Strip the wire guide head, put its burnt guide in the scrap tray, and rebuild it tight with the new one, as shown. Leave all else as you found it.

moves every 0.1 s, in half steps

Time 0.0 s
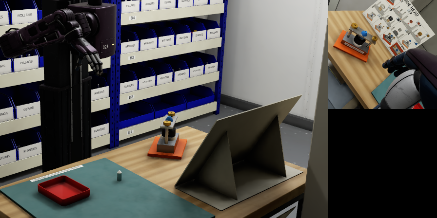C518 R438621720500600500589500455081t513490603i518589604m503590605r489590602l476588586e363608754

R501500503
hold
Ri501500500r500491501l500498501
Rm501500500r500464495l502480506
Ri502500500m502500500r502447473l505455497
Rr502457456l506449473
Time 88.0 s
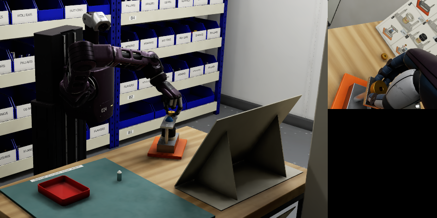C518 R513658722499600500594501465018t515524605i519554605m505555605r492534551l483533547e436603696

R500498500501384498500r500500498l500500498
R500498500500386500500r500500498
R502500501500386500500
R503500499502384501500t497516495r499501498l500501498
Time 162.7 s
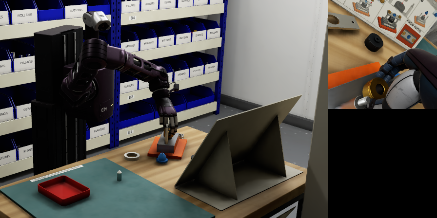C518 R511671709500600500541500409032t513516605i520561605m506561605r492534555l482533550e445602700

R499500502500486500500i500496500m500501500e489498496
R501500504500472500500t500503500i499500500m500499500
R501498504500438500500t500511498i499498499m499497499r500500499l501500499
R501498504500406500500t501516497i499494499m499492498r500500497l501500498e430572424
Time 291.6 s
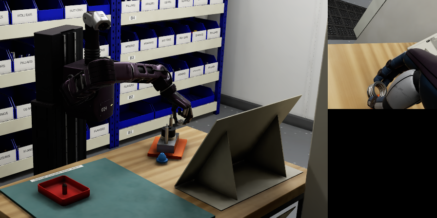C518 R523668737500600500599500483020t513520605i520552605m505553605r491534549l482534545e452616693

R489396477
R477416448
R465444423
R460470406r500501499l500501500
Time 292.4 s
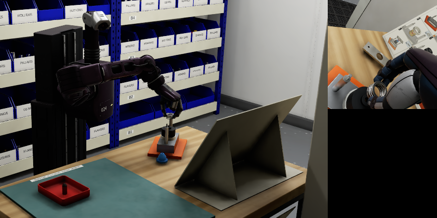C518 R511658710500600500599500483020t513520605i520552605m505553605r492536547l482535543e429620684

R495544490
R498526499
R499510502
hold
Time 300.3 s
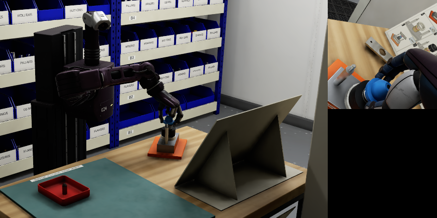C518 R511662709500600500599500484034t513512604i520558605m505559605r491536547l482535543e428624682

R499508502t500513499r500501500
hold
R499502502
hold
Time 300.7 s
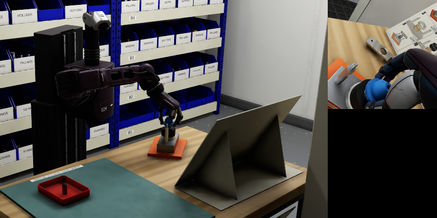C518 R511663709500600500599500484034t512512605i520558605m505559605r491536547l482535542e428623682

hold
hold
hold
R501502503
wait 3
Rt500507499i500496499m500497499
Rt501500500i500499500m500499500
Rt500498500i500502500m500502500
Rt500496500i500505500m500504500
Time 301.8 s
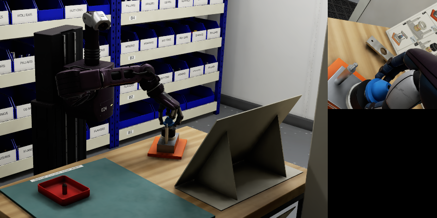C518 R511664709500600500599500484037t512510605i520559605m505561605r491536547l482535542e428623682

Rt500491500i500514500m500513500r500500501l500500501
Rt501488499i500517500m500516500r500498505l500498504
Rt501494500i500512500m500512500r500499503l500499503
Rr500498505l501499505
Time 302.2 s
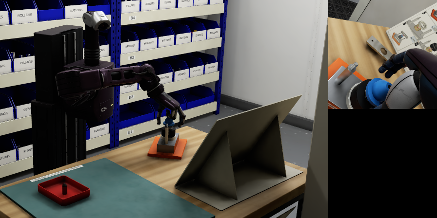C518 R511664709500600500599500484063t513500604i520576605m505576605r491535551l482534546e428623682

Rr500499504
Rt500501500r500499504l501499503
Rt500501500
Rl500500501
R499484502l500500501
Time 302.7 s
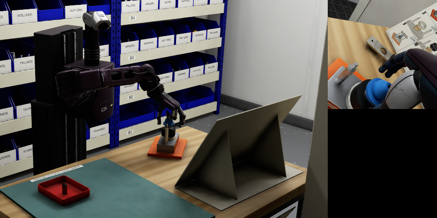C518 R511664709500600500599500484062t513502605i520576605m505577605r492534555l482533549e428623682

R499458502
R501430503
R504412501
R523424499
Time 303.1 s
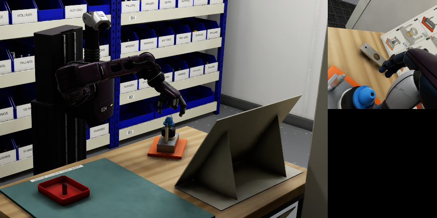C518 R511651709500600500599500484062t513502605i520576605m505577605r491534555l482533550e428619684

R553462492
R575508489e558488517
R582542487e561502514
R580560487e562516510
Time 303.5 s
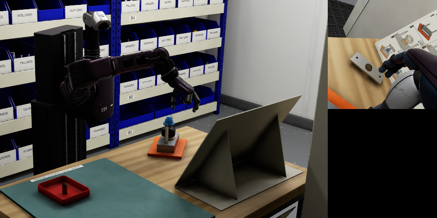C518 R525650707500600500599500484062t513502605i520576605m505577605r491534555l482533550e439616688

R578566486e565524509
R578568486e566528511
R578568488e566530516
R575564489
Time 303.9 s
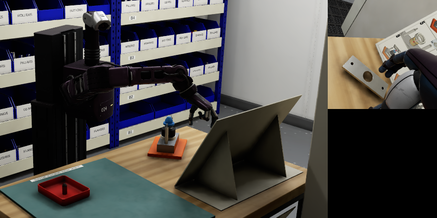C518 R541663704499600500599501484062t513502605i520576605m505577605r491534555l482533550e453621691

R569556489
R558550490
R549542493
R533530496
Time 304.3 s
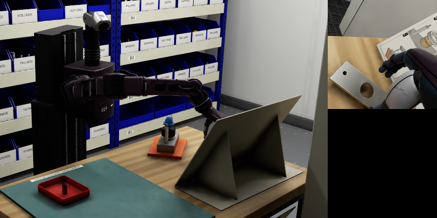C518 R554674702500600500599501484062t513502605i520576605m505577605r491534555l482533550e464628695

hold
R502502501
hold
hold
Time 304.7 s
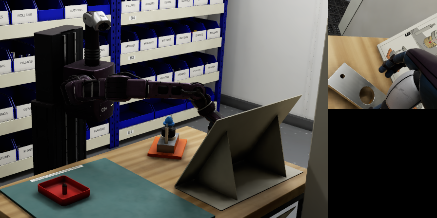C518 R556676702500600500599500484062t513502605i520576605m505577605r491534555l482533550e466630696

R499522502t500504500i500496500m500495500
R499542502500498500500
R499542502t500504500i500496500m500495500
R499528502t500504500i500496500m500495500
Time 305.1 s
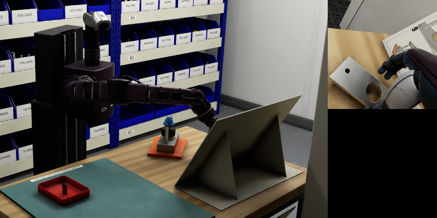C518 R556682701500600500599500485054t513505605i520572605m505572605r491534555l482533550e466633695

R497516503t500504500i500495500m500495500
Rt500504500m500495500
Rt500504500i500495500m501495500
Rt500504500i500495500m501495500
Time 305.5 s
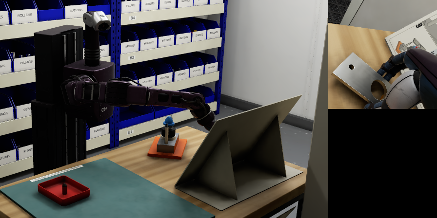C518 R556684702500600500599500485044t513510605i520567605m505566605r491534555l482533550e466634695

Rt500504500i500495500m500495500
Rt500499500i500495500m500501500
Rt500506499i500497499m500497499
Rt501514498i499495499m500494498r500500498l500500498
Rt501520497i499492499m500491498
